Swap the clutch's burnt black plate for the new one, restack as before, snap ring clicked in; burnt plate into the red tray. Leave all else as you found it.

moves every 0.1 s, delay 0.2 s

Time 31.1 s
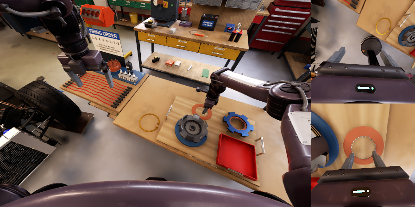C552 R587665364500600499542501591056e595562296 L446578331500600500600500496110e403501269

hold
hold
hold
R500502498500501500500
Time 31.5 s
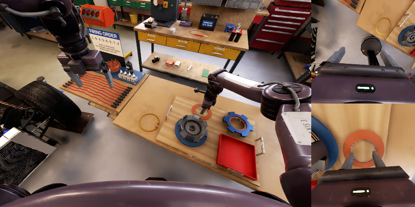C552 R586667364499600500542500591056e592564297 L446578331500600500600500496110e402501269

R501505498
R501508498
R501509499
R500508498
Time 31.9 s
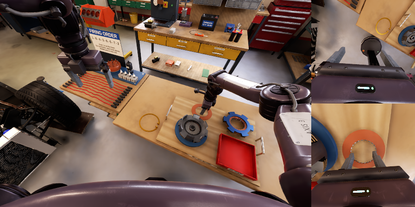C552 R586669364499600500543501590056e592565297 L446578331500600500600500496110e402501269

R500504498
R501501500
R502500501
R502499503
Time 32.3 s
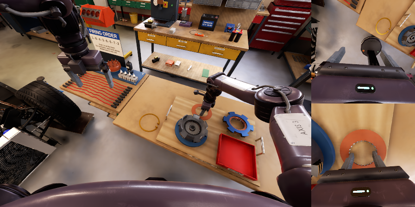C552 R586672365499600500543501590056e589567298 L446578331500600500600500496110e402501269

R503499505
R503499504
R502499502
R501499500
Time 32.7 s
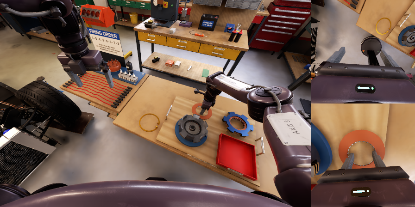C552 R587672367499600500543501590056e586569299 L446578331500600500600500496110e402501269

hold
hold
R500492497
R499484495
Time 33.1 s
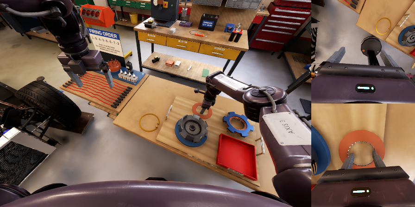C552 R588672368499600500543501590056e584569300 L446578331500600500600500496110e402501269

R496471491
R492461486500500500494e526471492
R488456481
R485458475
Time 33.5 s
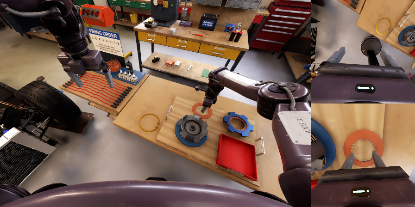C552 R587663366499600500543500590056e590564298 L446578331500600500600500496110e402501269

R479467468
R474479462
R470489459
R469495458e511496490
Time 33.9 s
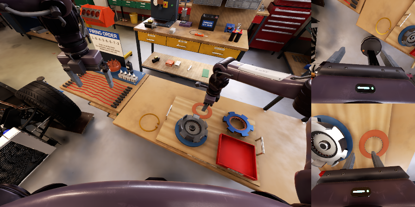C552 R579647355500600500543500590050e604552291 L446578331500600500600500496110e402501269

R471498458e507493493
R472499460e504492496
R476501465
R482503473
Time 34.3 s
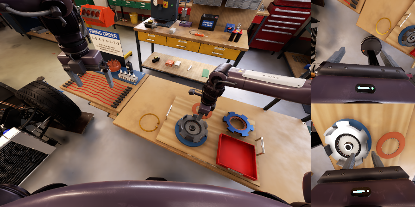C552 R566645337500600500543500590050e611549285 L446578331500600500600500496110e403501269

R489506483
R494506491
R498504496
hold
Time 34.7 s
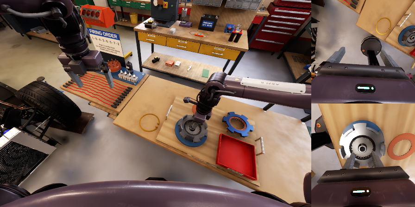C552 R559647327500600500543500590050e612550284 L446578331500600500600500496110e403501270

hold
hold
R500502499
R500506499
R500513499
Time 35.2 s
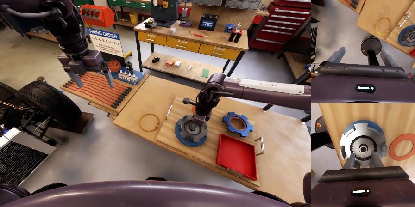C552 R558648327499600500543501590050e612551284 L446578331500600500600500496110e402501269

R500518499
R500518499
R500516499
R500511499
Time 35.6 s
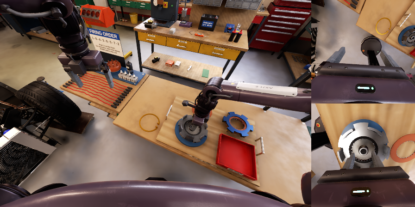C552 R558654327500600499543501590050e611553285 L446578331500600500600500496110e402501269

R500507499
R500503499
R500501499500500500521
R500501499
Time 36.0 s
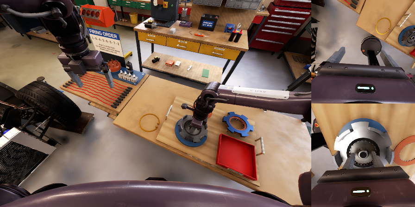C552 R558659327499600500543501590050e610556286 L446578331500600500600500496110e402501269

hold
hold
hold
hold
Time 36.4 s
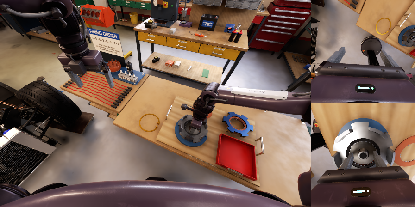C552 R558660327499600499543501590066e610556286 L446578331500600500600500496110e402501269

R500497499
R500494499
R500487499e500492501
R500482499
R499482499
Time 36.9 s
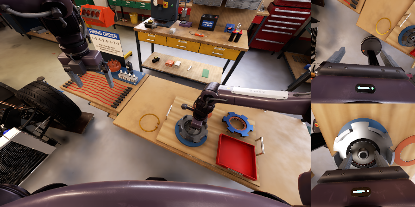C552 R558659327499600499543501590067e610556286 L446578331500600500600500496110e402501269

R499484499
R500488499
R500492499
R500496498500502500500
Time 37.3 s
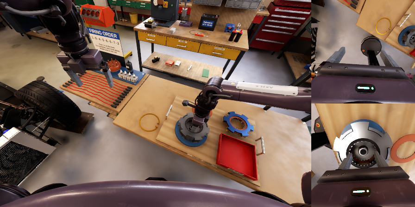C552 R558652327499600500543501590067e611552285 L446577331500600500600500496110e403501269

R500498499501505500500
R500499499501509500500
R500498498500513500500
R500498498500514500500
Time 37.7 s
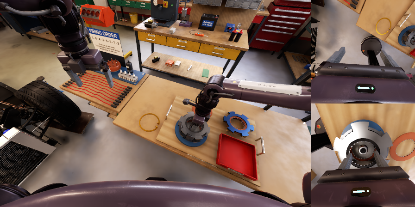C552 R558650327499600500546500589067e612551284 L446577331500600500600500496110e403501269

R499499499500514500500
R499499499500511500500
R500498500500507500500
R500498499
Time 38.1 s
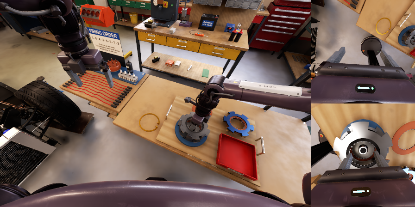C552 R558650327499600500564500577067e612552284 L446577331500600500600500496110e403501269

hold
hold
hold
R500500499
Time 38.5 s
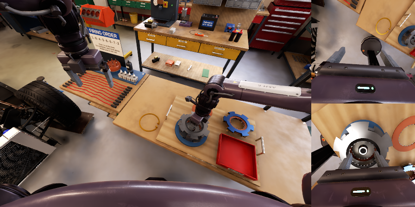C552 R558650327499600500569500573067e612553284 L446577331500600500600500496110e403501269

R500502499
R500503499
R500503499
R500504498
R500505499
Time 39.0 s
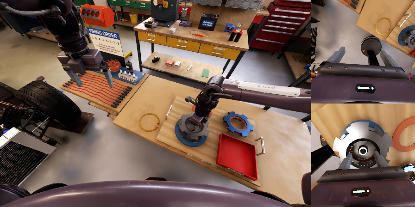C552 R558651327499600500568500573067e612553284 L446577331500600500600500496110e403501269

R500505499e496498505
R500504499e496499504
R500503499
R500504498
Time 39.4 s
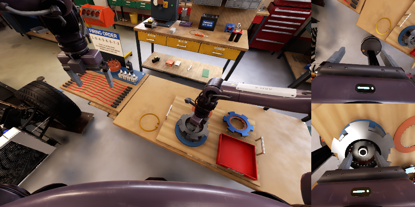C552 R558654327499600500568500573068e611554285 L446577331500600500600500496110e403501269

R500504498
R500504499
R500504499
R500505499
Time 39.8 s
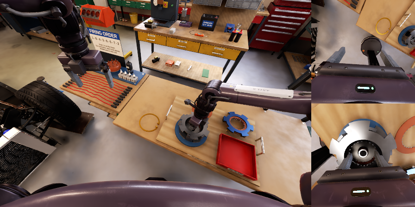C552 R558656327499600500568500573068e611555285 L446578331500600500600500496110e403501269

R500505499
R500504499
R499502499
hold
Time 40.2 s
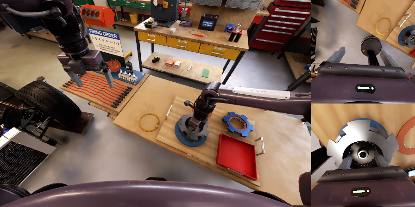C552 R559659327499600500568500573068e610556285 L446578331500600500600500496110e403501269

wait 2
R500499498500500500490
R500499498500500500490
R500499499500500500490
hold
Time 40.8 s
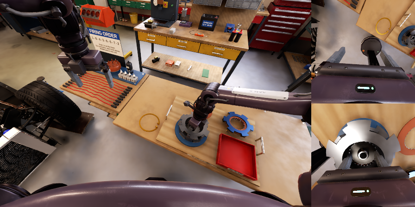C552 R558659327499600500568500573068e610557286 L446578331500600500600500496110e403501269

R500499499500500500494
hold
R500497499
R500493499
R500488499
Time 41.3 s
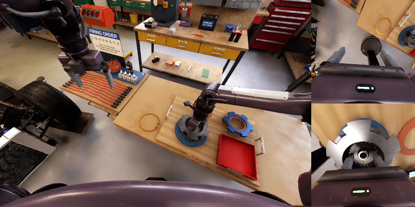C552 R558659327499600500568501573058e610557286 L446578331500600500600500496110e403501269

R500482499
R500481498
R500486498
R500492499500500500534
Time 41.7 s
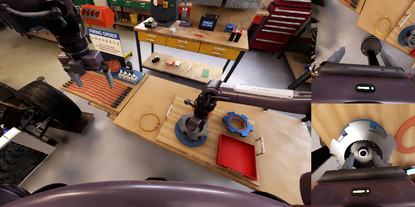C552 R558654327499600500568500573055e611555285 L446578331500600500600500496110e403501269

hold
R500498499
hold
hold
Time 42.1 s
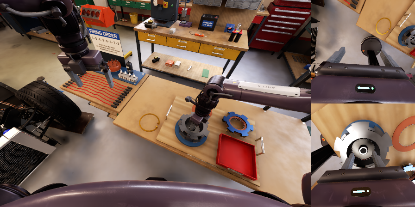C552 R558650327499600500568501573055e612553284 L446578331500600500600500496110e403501269

hold
hold
hold
hold
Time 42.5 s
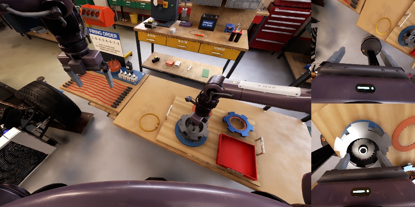C552 R558650327499600500568501573084e612553284 L446578331500600500600500496110e403501269

hold
R500496498
R500492499
R502487502
R504484505500499500500
R509486512500497500500
R515491520500495500500e497492503
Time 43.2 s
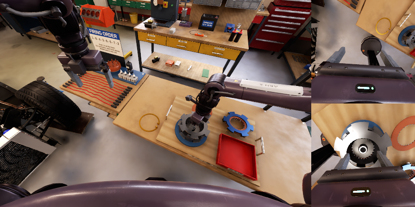C552 R559647327499600500568501573084e612551283 L446578331500600500600500496110e402501269

R520496528500494500500
R524499534501493499500
R527501538501492500500
R528501539500491500500
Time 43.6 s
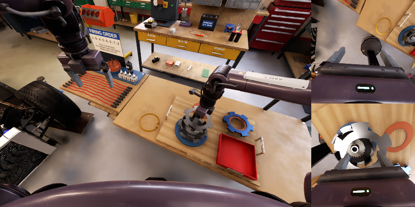C552 R565644336499600499563501578084e611549285 L446578331500600500600500496110e403501269

R528501538500491500500
R526502535501492500500
R522505530501493499500
R517509524501495499500
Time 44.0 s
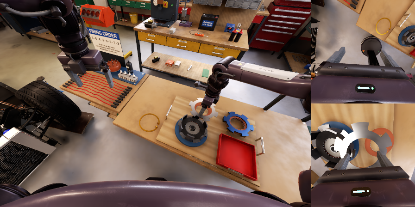C552 R579645355499600499551501586084e603550291 L446578331500600500600500496110e402501269

R512515517501496500500
R508522510e479513512
R504528504500499499500
R502531501
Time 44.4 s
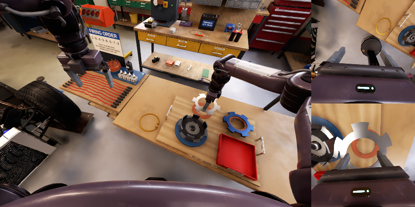C552 R586650365499600500545501590084e597553296 L446578331500600500600500496110e402501269

R500530498
R500525498501500500500
R500516498
R500508497
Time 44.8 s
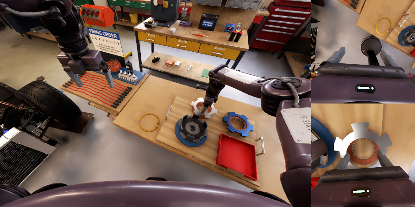C552 R587665367500600499543501590084e589563299 L446578331500600500600500496110e402501269

R499502498
hold
hold
hold
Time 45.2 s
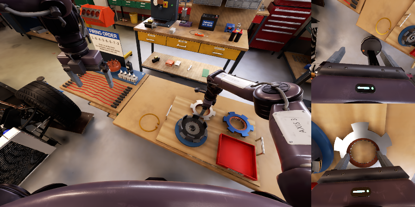C552 R587669367500600500543500590084e588565299 L446578331500600500600500496110e402501269

R500500498
R500501498
R499502498
R499502498
